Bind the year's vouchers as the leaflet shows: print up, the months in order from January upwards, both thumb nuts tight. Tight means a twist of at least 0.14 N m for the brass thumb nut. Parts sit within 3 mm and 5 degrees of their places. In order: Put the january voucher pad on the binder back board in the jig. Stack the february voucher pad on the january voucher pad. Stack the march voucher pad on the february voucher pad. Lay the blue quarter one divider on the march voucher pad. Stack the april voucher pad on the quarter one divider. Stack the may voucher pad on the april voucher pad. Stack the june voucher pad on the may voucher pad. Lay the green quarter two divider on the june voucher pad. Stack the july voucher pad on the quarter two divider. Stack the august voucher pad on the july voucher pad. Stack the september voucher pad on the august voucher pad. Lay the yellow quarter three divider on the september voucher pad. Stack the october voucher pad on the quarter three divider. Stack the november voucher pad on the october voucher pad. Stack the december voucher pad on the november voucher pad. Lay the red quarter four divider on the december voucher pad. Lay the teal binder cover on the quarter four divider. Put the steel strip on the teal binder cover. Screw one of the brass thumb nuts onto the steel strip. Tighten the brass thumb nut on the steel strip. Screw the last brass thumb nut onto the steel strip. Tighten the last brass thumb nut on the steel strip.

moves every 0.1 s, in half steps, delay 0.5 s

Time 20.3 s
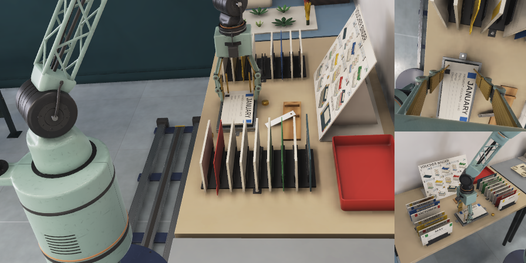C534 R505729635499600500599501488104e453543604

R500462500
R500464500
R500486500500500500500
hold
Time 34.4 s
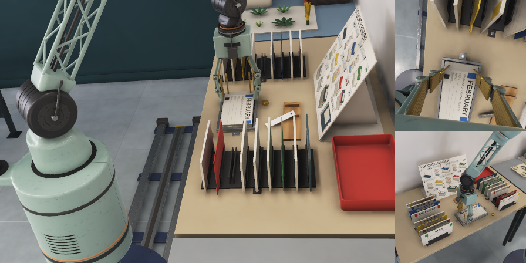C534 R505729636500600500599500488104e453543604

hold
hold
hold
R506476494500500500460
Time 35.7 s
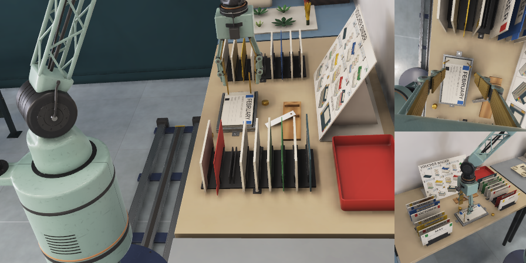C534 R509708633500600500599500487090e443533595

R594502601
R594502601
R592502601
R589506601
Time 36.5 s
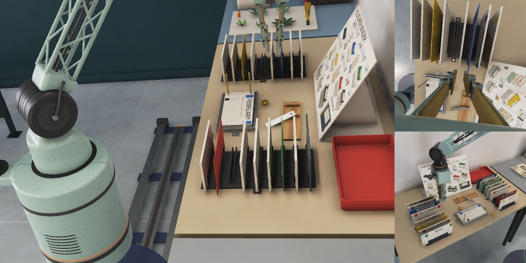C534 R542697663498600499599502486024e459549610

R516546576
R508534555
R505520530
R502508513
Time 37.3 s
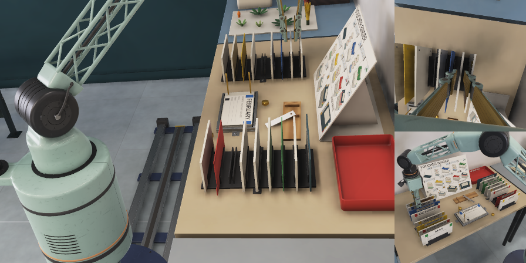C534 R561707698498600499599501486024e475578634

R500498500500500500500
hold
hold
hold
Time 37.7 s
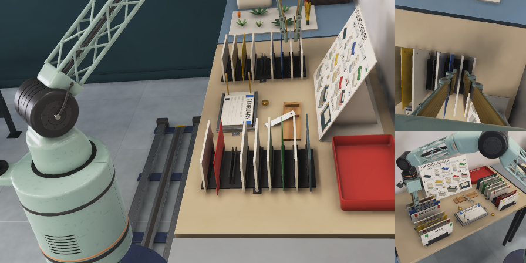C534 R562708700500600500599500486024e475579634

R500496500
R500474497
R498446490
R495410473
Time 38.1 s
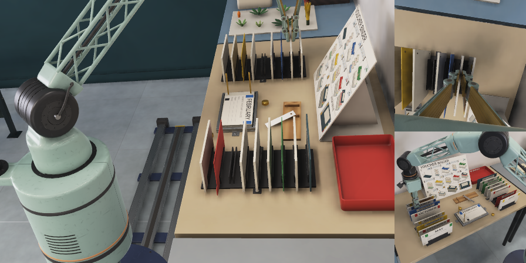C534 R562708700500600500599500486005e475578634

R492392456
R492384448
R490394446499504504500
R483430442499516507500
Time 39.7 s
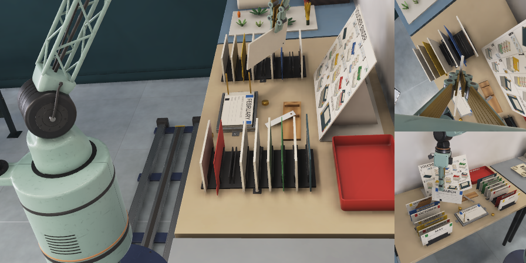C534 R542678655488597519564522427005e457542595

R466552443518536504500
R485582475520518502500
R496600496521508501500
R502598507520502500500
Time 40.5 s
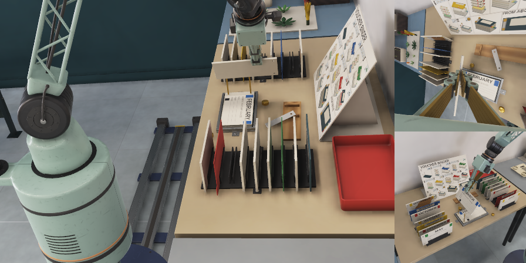C534 R522690618508584554489555417005e442527563

hold
hold
hold
R500500500500500500540
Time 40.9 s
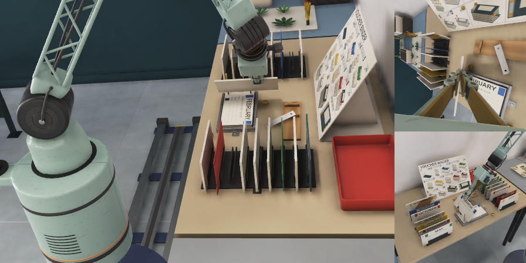C534 R522707619509577564489564424005e460538561

R499502499500500500540
R500502500499500501540
R500502503496500502540
R502508507490500502540
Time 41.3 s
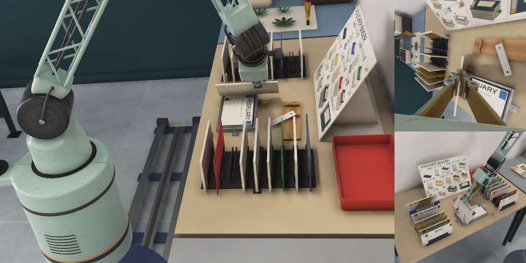C534 R522710620509577564489564424005e463540562

R500516508482500502540
R500528511475500503540
R502534516468500505540
R503540520465500505540
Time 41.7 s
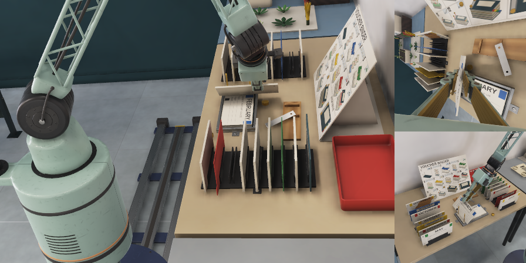C534 R522711620509577563489564424026e463540562

R503542523466500504528
R505540518466500504500
R507530510468500502500
R509518503469498501500
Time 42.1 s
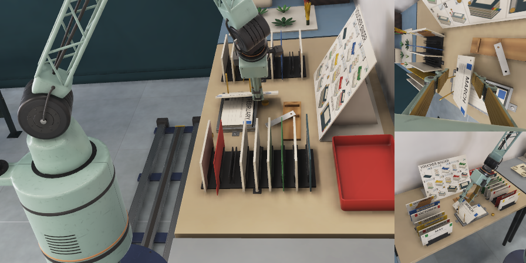C534 R522714622507583555488555418084e461539567

R510514498472498501500
R516518498470498502500
R518518495466498504500
R521514495470498502500
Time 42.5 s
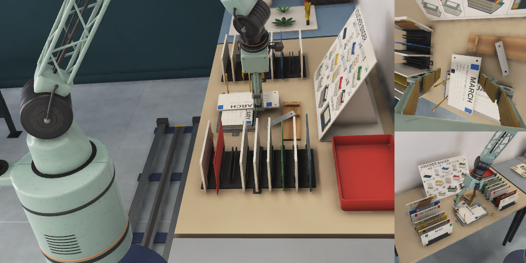C534 R523722626503594535487535407126e462541580

R517508494477500501500
R508504494
R501502499
hold
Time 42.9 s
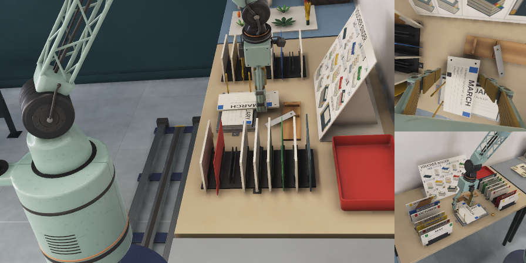C534 R525726626501599516488516402126e463544589

hold
hold
R500500500500500500466
hold
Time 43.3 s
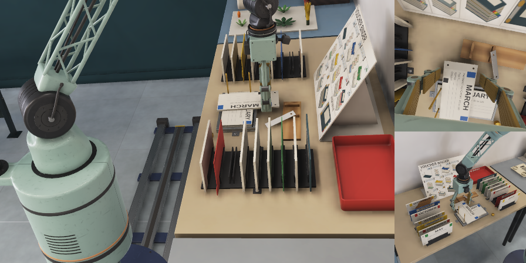C534 R529728625499600501488501401126e465548596

hold
hold
hold
hold
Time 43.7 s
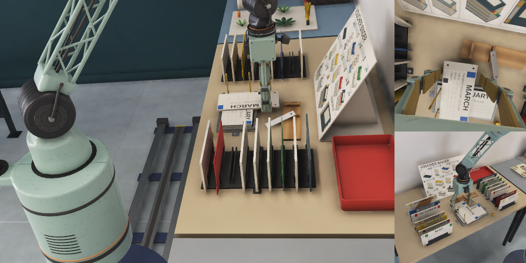C534 R529728625500600500488500401126e465548596

R499488499500498500500
R498468496500494500500
R498438490500488500500
R498410484499482501500
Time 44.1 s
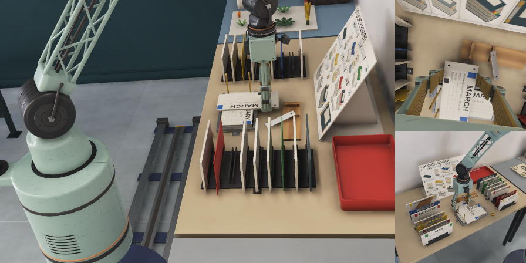C534 R529728625500600500488500401104e465548596

R493402485499472501500
R486414489499462501500
R476446496499450501500
R465476505497436503500
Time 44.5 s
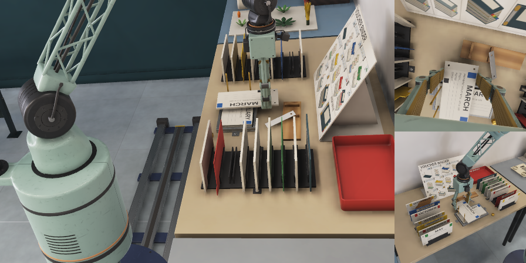C534 R528724624501600500491500400104e463546595

R458496512499428501500
R454502514500424503500
R454504514500424503500
R454502514500426503500
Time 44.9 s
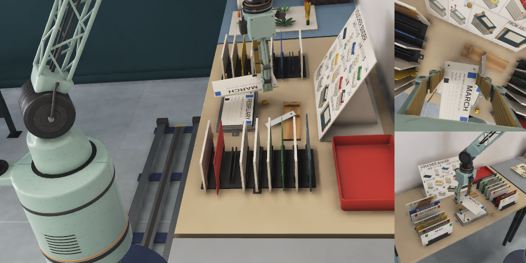C534 R526706622501600500514500401104e452537589

R455502515500428503500
R454500514500428503500
R462502511500438503500
R470500508500452503500
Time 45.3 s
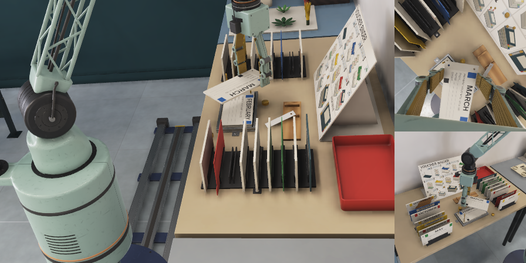C534 R518705624501600500562499422104e445533590

R482500508500468503500
R487500505500478503500
R494500503501488501500
hold
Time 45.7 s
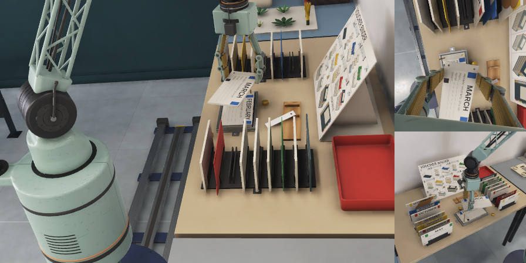C534 R508705627501600500593499464104e440531591

R500498500500500500500
hold
hold
hold
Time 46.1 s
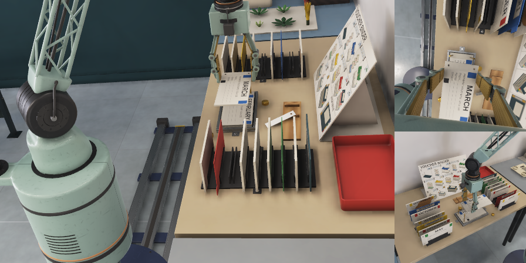C534 R505705628500600500599500485104e438530592

hold
hold
R502500516
R504500528499498499500
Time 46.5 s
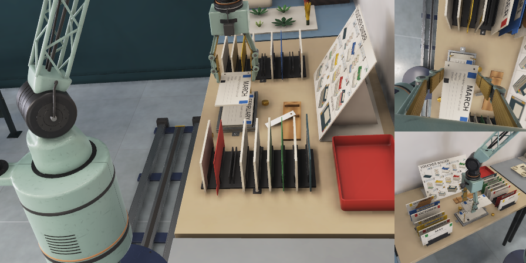C534 R505705628500600500599500486104e438530591

R504500537497496500500
R504500534
R503508520
R502516507503500500500
R501520501
R500522500
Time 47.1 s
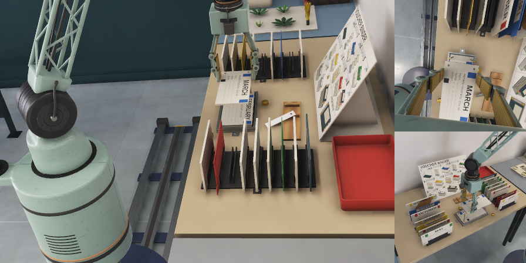C534 R505705631500600500599500486104e438531593

R500540500
R499558499
R500572500
R500568500
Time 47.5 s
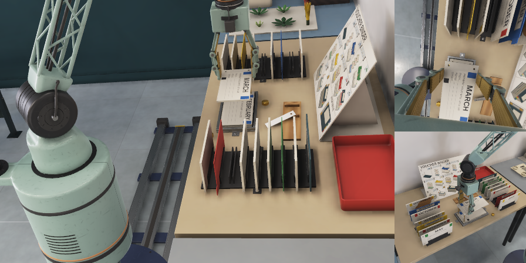C534 R505707635500600499599500488104e440532596

R500554500
R499536499
R499516499
hold
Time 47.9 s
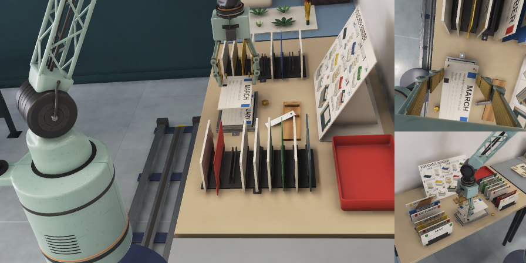C534 R505715635500600500599500487104e445536599

R500498500
hold
R500496500500500500512
R500478500
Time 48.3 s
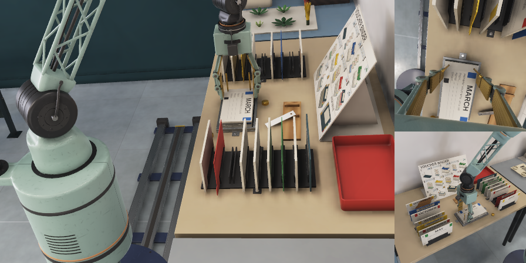C534 R505727635500600500599500487104e452542603

R500462500
R500466500
hold
hold
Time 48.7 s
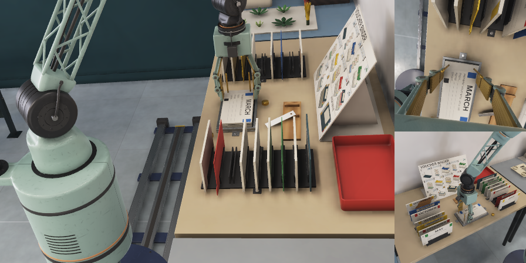C534 R505727635500600500599500487104e453542604

hold
hold
hold
R504478496500500500460
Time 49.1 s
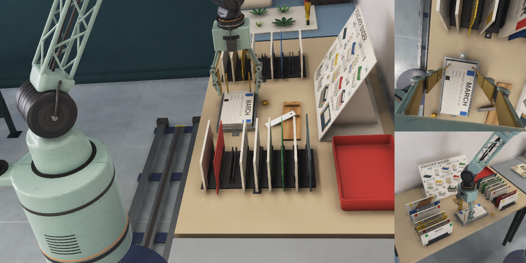C534 R505722635500600501599500487116e449539601

R510452490500500500460
R518418484500502500460
R525404485499502501460
R538408503499502501460
R549430530499502501460
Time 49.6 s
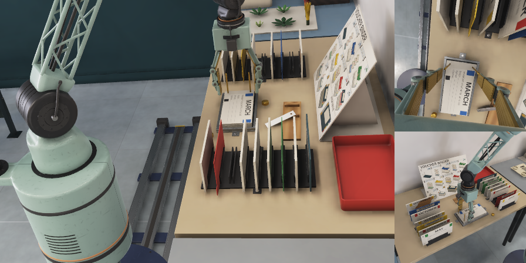C534 R505722635500600500599500487116e449539601

R565462565499500501462
R574486590
R579500603
R579502603
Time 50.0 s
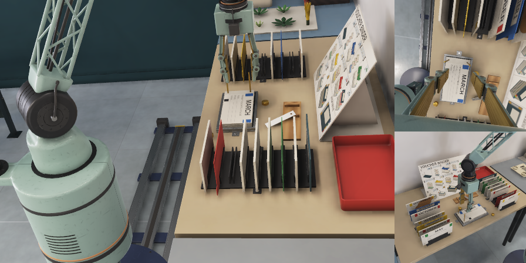C534 R509705632500600501599500487069e442533595

R580500604
R582502606
R579506606
R575508607
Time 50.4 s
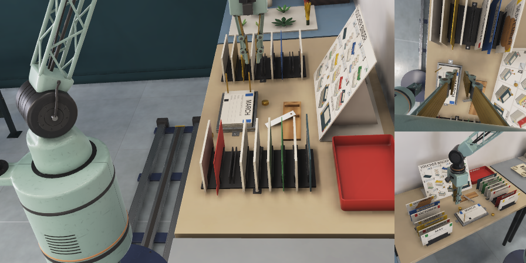C534 R523697646499600500599501486023e444535598

R562518603
R548528601
R533542595
R522548587
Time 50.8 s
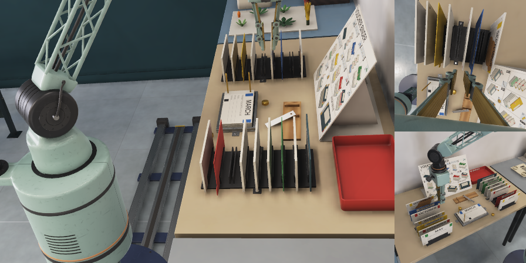C534 R539697667498600499599502486023e456547611

R513544570
R508532552
R504518528
hold
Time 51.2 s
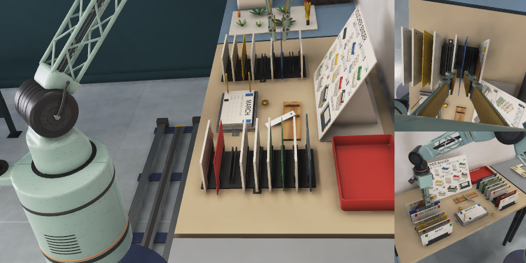C534 R550700688498600498599502486023e466562624

hold
hold
R501502501501500499476
hold
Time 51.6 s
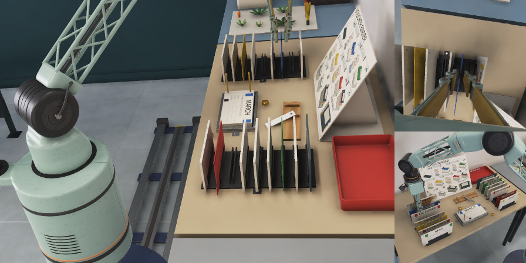C534 R553708700499600499599501486023e470573634

R500500500
hold
hold
hold
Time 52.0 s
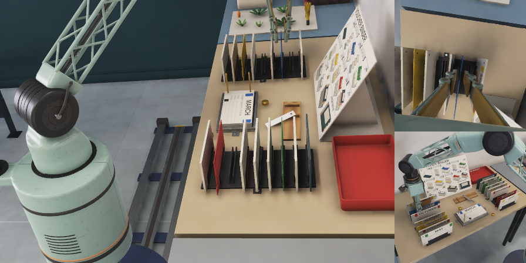C534 R553708701500600500599500486023e470573634

R500496500
R500474497
R498448490
R495412473
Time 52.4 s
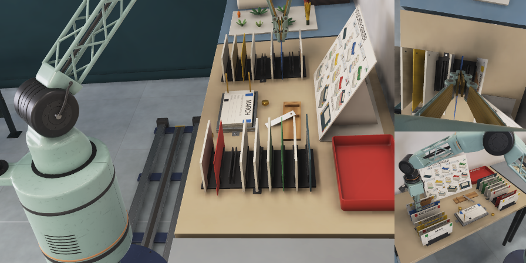C534 R553708701500600500599500486001e469573634

R493392458
R492382448
R490394446499504504500
R486430442497516509500
R480466434499528513500
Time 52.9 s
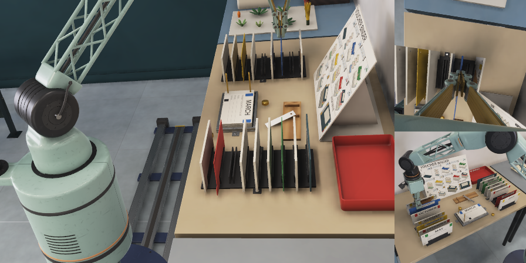C534 R552701700501600500599499486001e468570633

R470496416502546516500
R459504398506560520500
R453506384510570521500
R450506378513574524500
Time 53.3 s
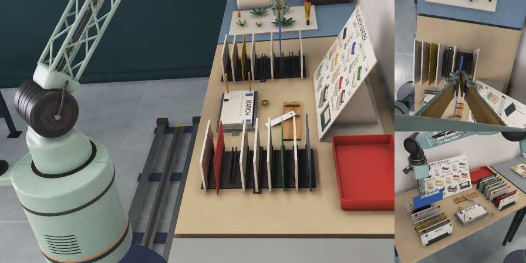C534 R551679689501600502599500484001e461557623

R449506377515574522500
R450506375517574519500
R452506377519574515500
R452506377520574514500
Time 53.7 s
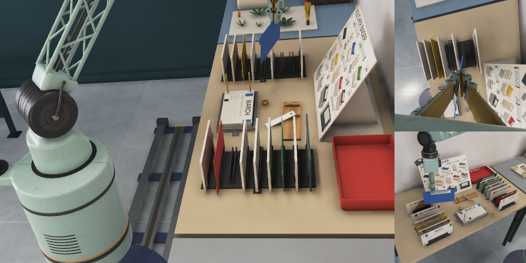C534 R544678672492599507587510451001e458549611

R452506379519572509500
R453510387519568507500
R463526412518554504500
R475550440520538502500
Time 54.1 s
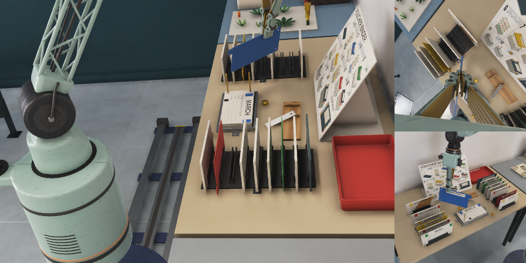C534 R534679647488596526548528417001e452537590

R488578475520520502500
R497596497523510499500
R500596511521502498500
R500578511517500497500
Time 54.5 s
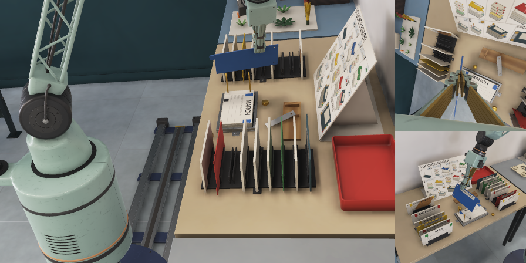C534 R524681623501589546501546411001e440527569

R500556511510500498500
R503544511
R500526508500500500500
hold
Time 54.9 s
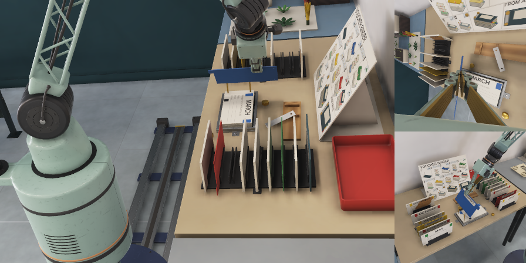C534 R522698618508581559488559420001e447530562

hold
hold
R501500499500500500540
R500498497500500500540
